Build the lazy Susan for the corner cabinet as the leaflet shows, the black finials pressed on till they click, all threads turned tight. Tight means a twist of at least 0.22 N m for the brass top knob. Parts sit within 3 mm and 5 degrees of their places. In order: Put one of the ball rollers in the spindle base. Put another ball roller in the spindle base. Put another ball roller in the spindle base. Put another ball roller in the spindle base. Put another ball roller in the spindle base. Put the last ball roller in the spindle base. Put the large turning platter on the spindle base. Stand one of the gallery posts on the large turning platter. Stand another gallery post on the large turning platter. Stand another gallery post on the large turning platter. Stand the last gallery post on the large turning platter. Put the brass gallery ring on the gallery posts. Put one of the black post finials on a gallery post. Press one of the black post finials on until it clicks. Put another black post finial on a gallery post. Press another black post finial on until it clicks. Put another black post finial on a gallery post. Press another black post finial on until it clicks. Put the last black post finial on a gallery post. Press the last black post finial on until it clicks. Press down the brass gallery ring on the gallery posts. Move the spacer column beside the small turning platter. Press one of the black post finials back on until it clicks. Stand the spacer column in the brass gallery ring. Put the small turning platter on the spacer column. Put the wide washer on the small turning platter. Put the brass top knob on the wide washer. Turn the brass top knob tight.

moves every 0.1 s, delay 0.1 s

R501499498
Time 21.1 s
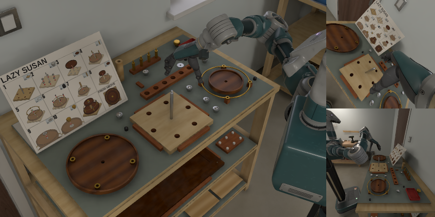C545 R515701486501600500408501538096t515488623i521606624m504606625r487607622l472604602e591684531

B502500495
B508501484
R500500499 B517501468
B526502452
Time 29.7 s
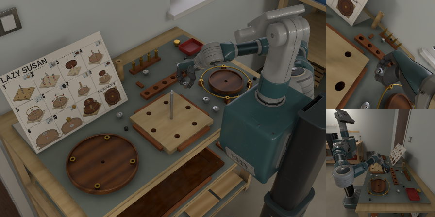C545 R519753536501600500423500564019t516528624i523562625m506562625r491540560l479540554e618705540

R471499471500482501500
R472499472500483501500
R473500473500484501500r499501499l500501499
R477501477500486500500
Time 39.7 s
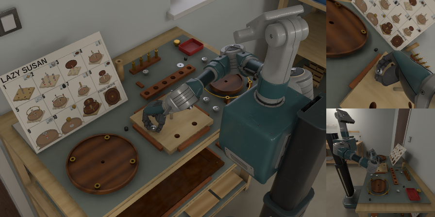C545 R489758480498600500415498553019t515528624i524563626m506561625r490543556l478541551e564717532

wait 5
R500501499
hold
Rt501513497m500496498
Rt501515496i498489497m500495498
Rt501512497i499492497m500496498
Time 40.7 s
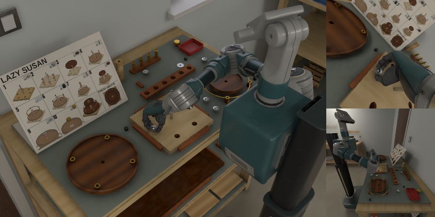C545 R489759480498600500415498553019t515528624i524563626m506561625r490543556l478541551e564717532

Rt500504499i500497499m500499499
Rt500499500i500501500m500501500
Rt500498500i500501500m500502500
Rt500498500i499502500m500502500
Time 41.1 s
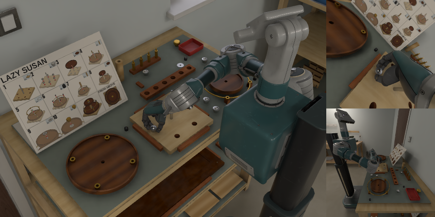C545 R489759480498600499415498553020t515527624i524563626m506562625r490543556l478541551e564717532

Rt500497500i500502500m500503500
Rt500494500i499507500m500507500r500499501l500499501
Rt500488500i500510499m500511500r500499502l501498503
Rt500487500r500498506l500498505
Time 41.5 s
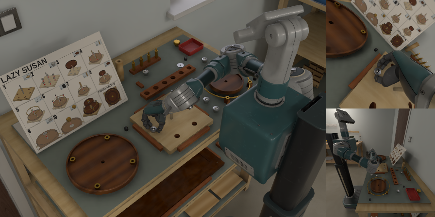C545 R489759481498600500415498553029t515524624i524569626m506567625r490542556l478541551e564717532

Rt499489500r500499504
Rt499492500i500501500r500497504
Rr500498503l501500502
R501498498t500497500r500499503
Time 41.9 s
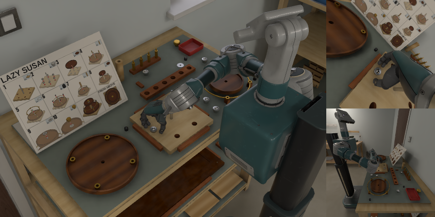C545 R489759481498600500415498553047t515513624i524575625m506575625r490540562l478539556e564717532

R503488497501501500500t500499501r500500502l501500502
R505478496500504500500t500503501r500500502l500500502
R512481493500510500500t500507500r500500502e490488500
R520491490500516500500t500507500r500501501l500500502e487487498
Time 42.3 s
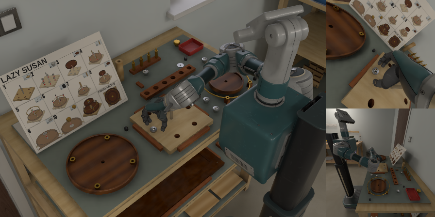C545 R490753480498600500417498556047t515513625i524575625m506575625r490539565l479539558e563715532

R524497489500519499500r500501501e485485498
R524500489500519499500e483484496
R524501489500519499500e482482496
R524500489500520499500e479481492
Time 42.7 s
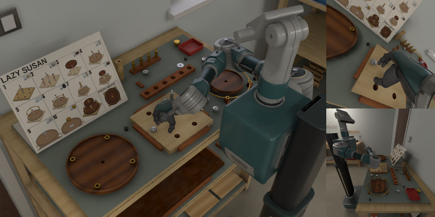C545 R500752476498600500435498576041t515519624i524575625m506575625r490540566l479539560e557710531

R525500488499520499500e478474491
R525501488499519499500e477464490
R525501490500519498500e478461490
R524500491500520498500e480468488
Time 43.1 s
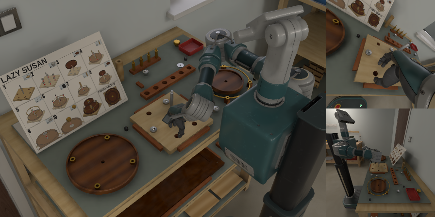C545 R510752473498600500456499590041t515519624i524575625m506575625r490540566l479539560e548699527

R523500492500520499500e483477489
R523500493499520499500
R522500495499520499500e491481492
R521501497499520498500e492473492
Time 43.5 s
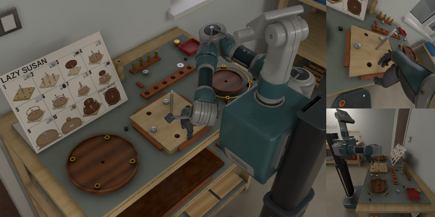C545 R519752470498600501483499599041t515519624i524575625m506575625r490540566l479539560e541689523

R519501500500519499500e495471493
R519501502500519499500e499473496
R518499504500520499500e501471495
R517500505499520499500e504470496
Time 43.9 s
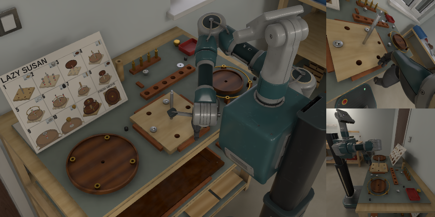C545 R528752471499600501511500599041t515519624i524575625m506575625r490540566l479539560e539678519

R516500507499519499500e508475500
R515500510500519499500e512487507
R514500512500519499500
R513500514500520499500
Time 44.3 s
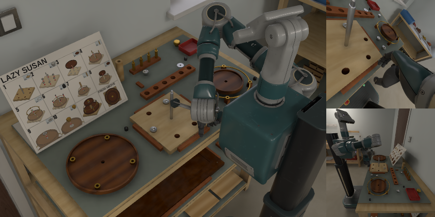C545 R536752475499600501542500591041t515519624i524575625m506575625r490540566l479539560e541668519

R512500516500520500500
R511500518500519500500
R510500520500519500500
R510500522500519500500
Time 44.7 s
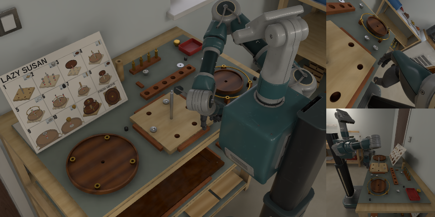C545 R541752483500600500566500575041t515519624i524575625m506575625r490540566l479539560e550669527

R509500523500519500500
R508499523500519500500
R508499523500519499500
R509500524500519499500
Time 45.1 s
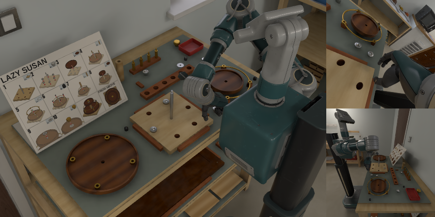C545 R544752492499600500582501557041t515519624i524575625m506575625r490540566l479539560e564669534

R509500524500519500500e533499510
R509500524501519500500
R508500523501519500500
R508500521500518500500
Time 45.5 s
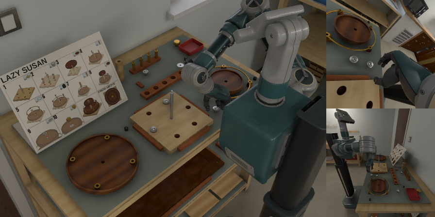C545 R548752504500600500596500528041t515519624i524575625m506575625r490540566l479539560e577669539

R506503516500514500500
R504506510501508500500
R501505504501504500500
R500502501
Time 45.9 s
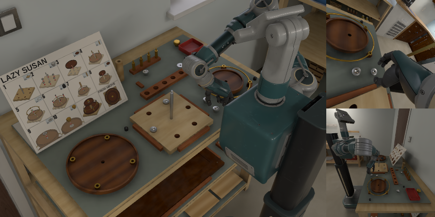C545 R550754510500600500599500511041t515519624i524575625m506575625r490540566l479539560e586671541

hold
hold
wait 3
R499499498
hold
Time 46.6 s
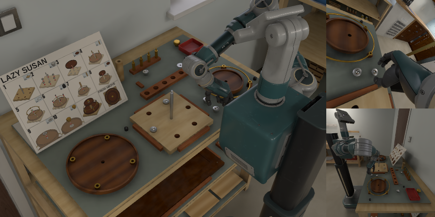C545 R550754511500600500599500510041t515519624i524575625m506575625r490540566l479539560e586671541

hold
hold
R500508499500500499500
R500516500
R499519500
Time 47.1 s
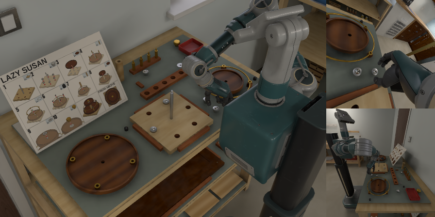C545 R550755510500600500599500510041t515519624i524575625m506575625r490540566l479539560e586672541

R500516499
R500509499
R500503499
hold
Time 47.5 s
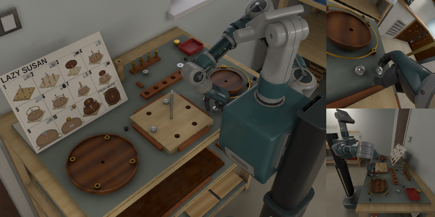C545 R550762511501600500599499510041t515519624i524575625m506575625r490540566l479539560e584676542

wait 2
Rt500505500i500496500m500496500
hold
Ri500495500m500496500
Rt500504500i500496500m500496500
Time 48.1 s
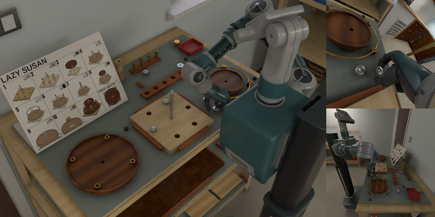C545 R550762511501600500599499510034t515523624i524571625m506571625r490540566l479539560e584676542

Rt500504500i500496500m500496500
Rt500504500i500496500m500496500
Rt500504500i500496500m500496500
Rt500505500i500496500m500496500
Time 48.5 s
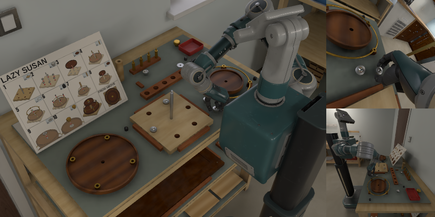C545 R550762511501600500599499510025t515527624i524567625m506567625r490540566l479539560e584676542

Rt500505500i500495500m500495500
Rt500503499i500499500m500499500
Rt500509497i499496498m500497498r500500498l500500498
Rt501516495i499494498m500494497r500500497l501500497
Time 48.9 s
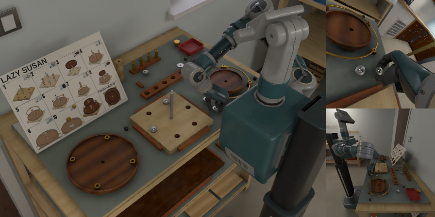C545 R550762511501600500599499510021t515528625i524564626m506565626r490540566l479539560e584676542

R500493498t502517495i499492498m500492497
R500482498i499492498m500492497r500500497l501501497
R492477492i498491497r500500497e494486496
R480480480m500492497l500500498e478487494
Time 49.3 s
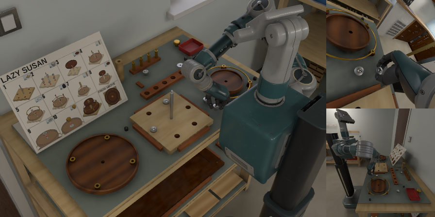C545 R550757511501600500600499510019t515530624i524564625m506565625r490540562l479540556e585674542

R469487470r500500497l500500498e462494491
R464494466e455499488
R463499465t502516495i499492498r500501497l500501498
R464500464
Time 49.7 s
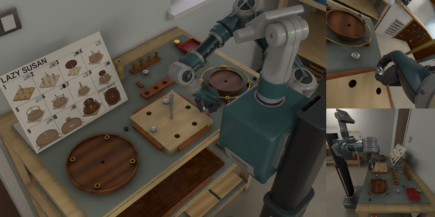C545 R537753499501600501599499510019t515530624i524564625m506564625r490540559l479540554e570671537

R464500464499500501500
R463499464r499501498l500501498
R464499465
R465500467
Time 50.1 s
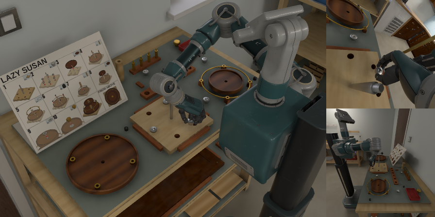C545 R523753485501600500599499510019t515530624i524564625m506564625r490541557l479541552e552673529

R471502472r500502499
R480504480
R490504489
hold
